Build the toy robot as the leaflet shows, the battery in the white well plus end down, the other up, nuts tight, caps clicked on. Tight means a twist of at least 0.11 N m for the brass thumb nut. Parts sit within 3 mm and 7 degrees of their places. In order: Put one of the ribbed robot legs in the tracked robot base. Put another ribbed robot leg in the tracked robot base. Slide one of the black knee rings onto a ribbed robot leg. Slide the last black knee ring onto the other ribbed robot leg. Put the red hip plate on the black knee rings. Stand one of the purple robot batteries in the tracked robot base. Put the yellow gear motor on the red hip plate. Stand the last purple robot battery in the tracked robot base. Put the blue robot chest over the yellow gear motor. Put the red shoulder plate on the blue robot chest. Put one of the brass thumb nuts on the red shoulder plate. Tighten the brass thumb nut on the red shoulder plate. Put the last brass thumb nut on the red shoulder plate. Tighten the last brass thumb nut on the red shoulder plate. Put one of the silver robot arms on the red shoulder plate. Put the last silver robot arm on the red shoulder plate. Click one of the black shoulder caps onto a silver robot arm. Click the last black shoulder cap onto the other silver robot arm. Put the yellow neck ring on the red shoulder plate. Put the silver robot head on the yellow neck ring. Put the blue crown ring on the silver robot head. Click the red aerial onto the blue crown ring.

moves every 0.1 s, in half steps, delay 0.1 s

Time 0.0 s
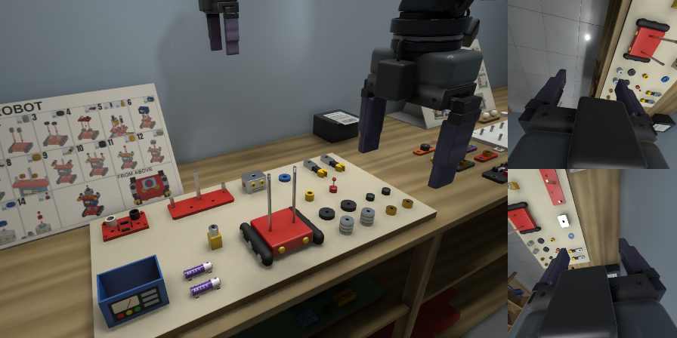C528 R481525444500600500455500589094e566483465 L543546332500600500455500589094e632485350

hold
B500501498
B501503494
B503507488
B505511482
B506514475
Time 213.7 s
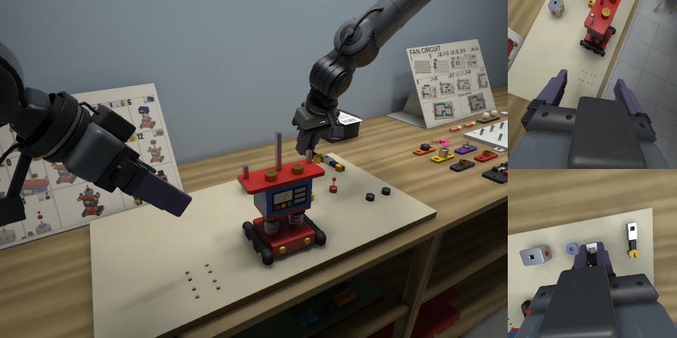C528 R528584429483592535589498546019e600470400 L469554335548577542566500425090e407445264

R462432429499500496500
R462432429498500494500e495506493
R462432429e488514487
R459432429498500497500e484526474
R461432427498500494500e477540457
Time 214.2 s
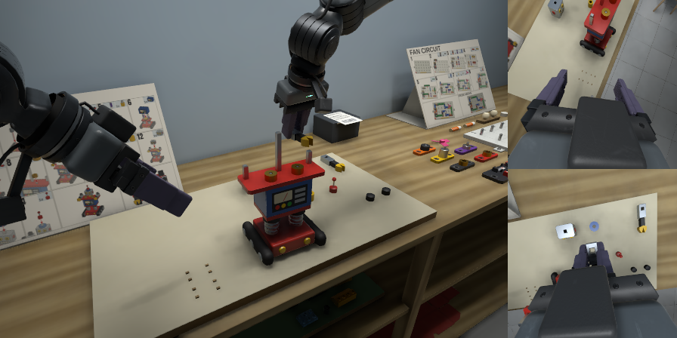C528 R517564410487593535589495545019e601471398 L469554335548577542566500425090e407445264

R462432429498502494500
R461432427
R459438426499500496500
R458450424500500493500
R457480415500502493500
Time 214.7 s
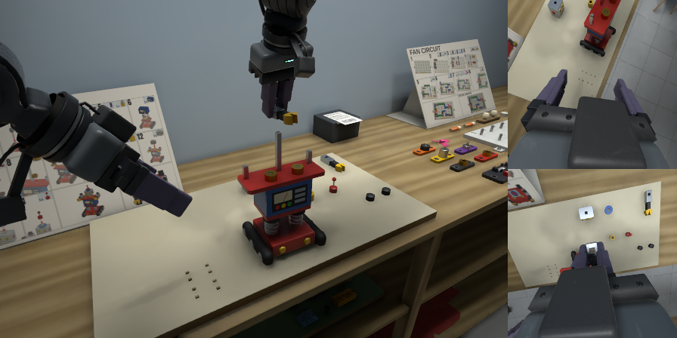C528 R506546391491594533589493545019e593486377 L469554335548577542566500425090e407445264

R455510412498502494500
R454534415498502494500
R457550423
R471554445498500497500
R485550469
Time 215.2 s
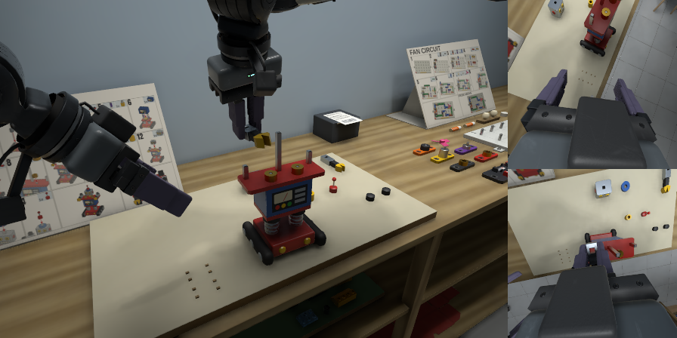C528 R494550368497594533589488544019e577489367 L469554335548577542566500425090e407445264

R494530485
R499510496
hold
hold
hold
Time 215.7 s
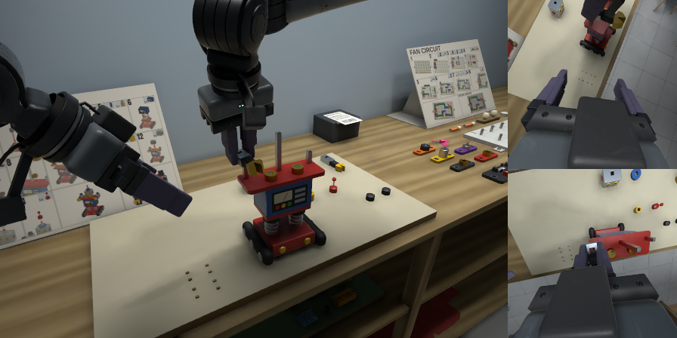C528 R492557364497595532589488544019e572487370 L469554335548577542566500425090e407445264

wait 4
R501500502500502500500
R505502504500508500500
R505504504500508500500
R504508502
R501508502
R500508500
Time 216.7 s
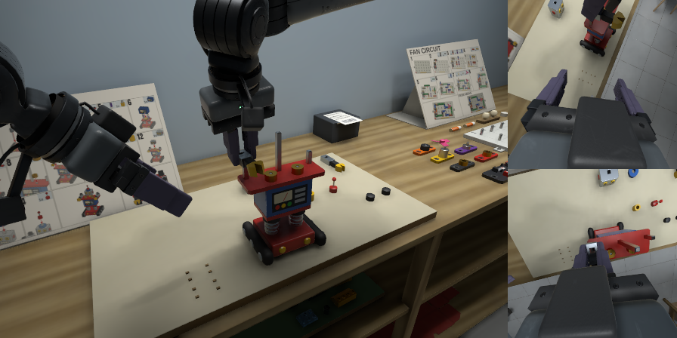C528 R493558364499595532591488540019e573487370 L469554335548577542566500425090e407445264

R502506499e493496507
R504502499
R503502498502500506500
R502506496504502512500
R501506502507500517500
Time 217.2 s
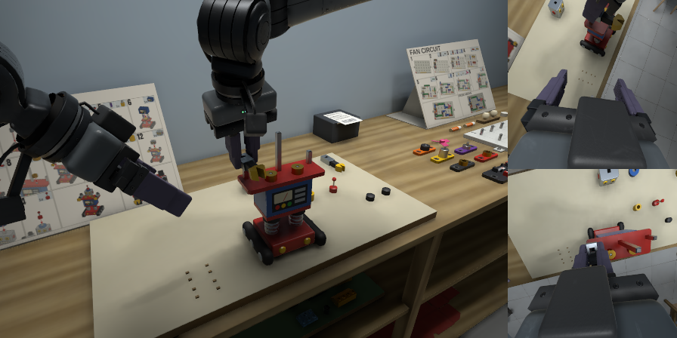C528 R493559364497595532591489540019e573486373 L469554335548577542566500425090e407445264

R498506501508500521500
R500510500506500518500
R500512500
R500512500
R500510500
